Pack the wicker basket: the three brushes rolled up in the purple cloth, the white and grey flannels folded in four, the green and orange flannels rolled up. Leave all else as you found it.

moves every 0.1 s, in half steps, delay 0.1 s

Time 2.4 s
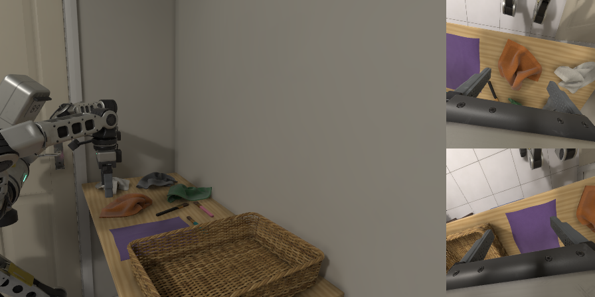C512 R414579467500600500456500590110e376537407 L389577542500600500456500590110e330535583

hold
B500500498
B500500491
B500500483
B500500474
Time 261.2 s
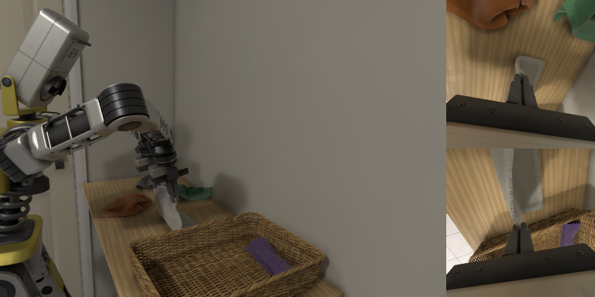C512 R464591476518598509586480548003e450510404 L439597525517598509586480547004e385535576

R467530482e509526484 L470526484
R467530482499500502500 L470526484
R465530481499500502500 L468524483499500502500
R465530481 L468524483498500504500
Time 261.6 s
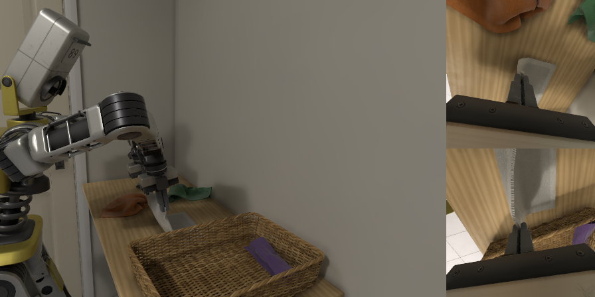C512 R457597471516598508586482547003e451514401 L433602522516598509586482547004e384538576

R465528481499500502500e506522489 L468524483498500504500
R464528482500500504500e508532486 L470524484498500504500
R463528480e505528487 L470522484498500504500
R463528480498500504500 L468522483498500504500
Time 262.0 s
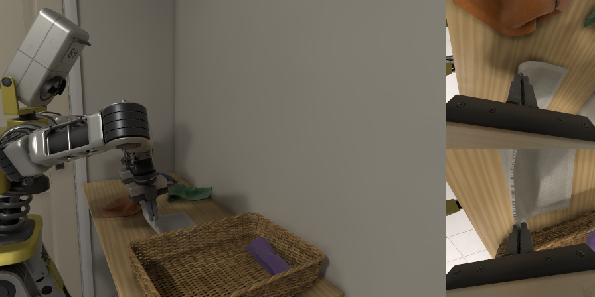C512 R449604467514599508587484547003e452519399 L426608518514599507587484547004e385541577

R463526480 L468522483498500504500
R466524483498500504500 L470522484e505504496
R479516488 L481514489e504500497
Le500502500
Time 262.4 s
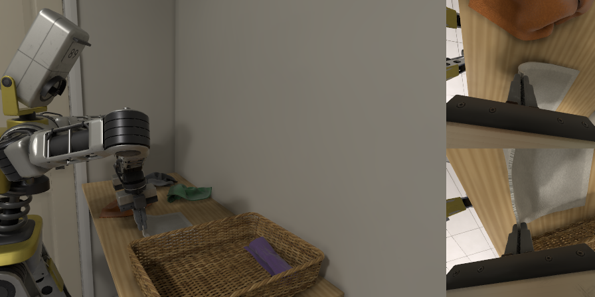C512 R441609463512599506587486548003e453522398 L419612514512599506587486547004e385543576

hold
hold
R500500500
hold
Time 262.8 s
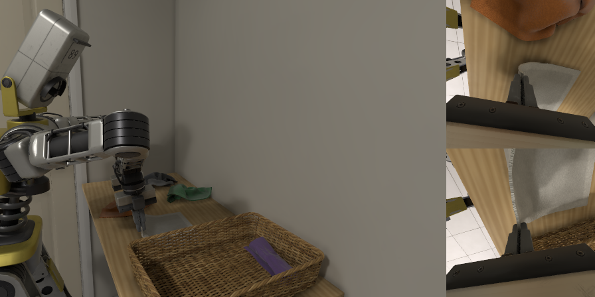C512 R441609463512599506587487548003e453523397 L419612514512599506587486547004e385543576

hold
hold
hold
R513494505499502502500 L511498506498500504500
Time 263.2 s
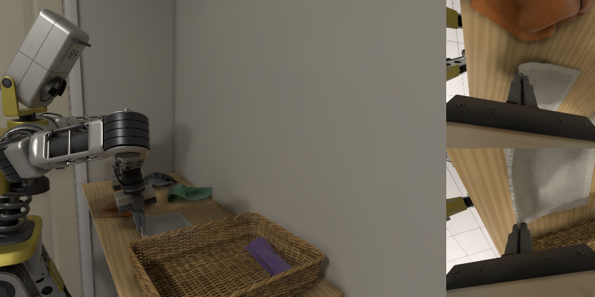C512 R441609463512599506587487548003e453523397 L419612514512599506587486547004e385543576

R526490510497502505500 L520496513497502505500
R533488514496502507500 L524494515497502505500
R532488513496504507500 L525494514497502505500
R532488513497504505500 L525494514497502505500
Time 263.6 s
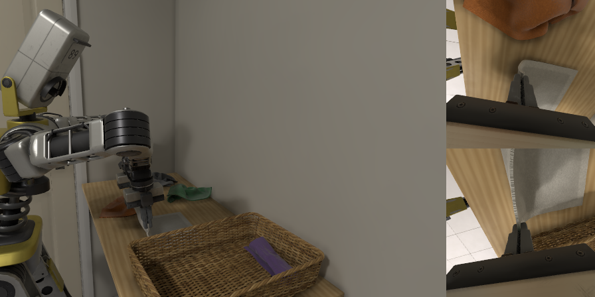C512 R447607465508600504588491547003e453522398 L423611517509600505588490546004e385543576

R533488511497502505500e502494513 L523494513497502505500
R533492511496502507500e504494514 L523498513497500505500
R532496513495500509500 L523502513
R531498515495500509500 L525502514498500504500
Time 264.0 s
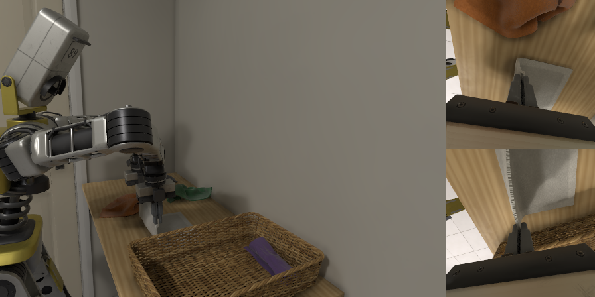C512 R453605468503600501589497545003e454521400 L428611520505600503589494546004e385542576

R531498515495500509500 L525502512497500505500
R531498515495500509500 L523502513499500506500
R531498515497500510500 L523502513500500504500
R531496515497500510500 L525502514498500504500
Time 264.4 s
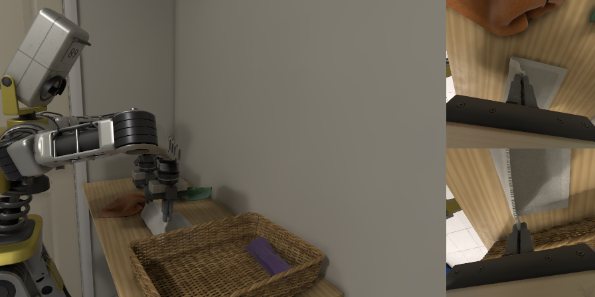C512 R460605471496600498589504546003e455523405 L434611522502600501589498546004e386543575

R530500512495500509500 L523502513498500504500
R530506512495500509500 L521506512
R529514514495500509500 L521510512
R527516513495500509500 L521512512
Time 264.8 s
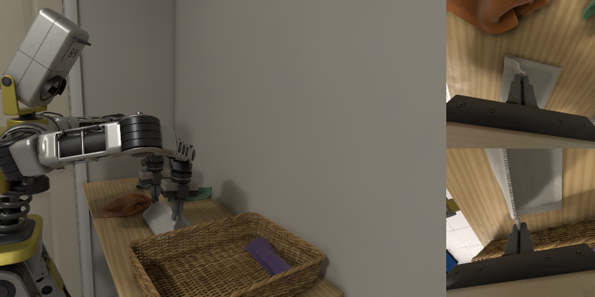C512 R467605474489599495588512545003e457526410 L439612525500600500589500546004e387544574

R527518513495500509500 L519512511
R527516513495500509500 L519512511
R527516513495500509500 L519512511
R527518513495500509500 L521510512
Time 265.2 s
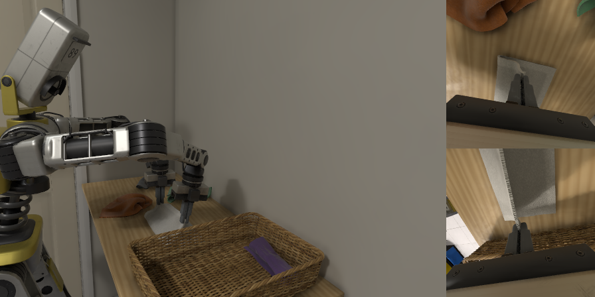C512 R473609477482598491587520545003e458530418 L443615528500600501589500546004e389546573

R527518513495500509500 L519510511
R524518511495500509500 L518514508
R518522508496500507500 L517518507
R517524507497500505500 L514518508
